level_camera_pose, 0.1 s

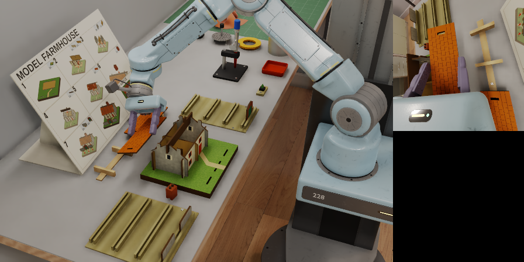R -164 751 1050, -13 58 -80, -87 32 37, 56. Base. Camera 838, 0 58 81, 100 0 0
R459688512487558420413532537056 B500500500

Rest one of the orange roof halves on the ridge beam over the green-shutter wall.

R468684514496555416418546534047
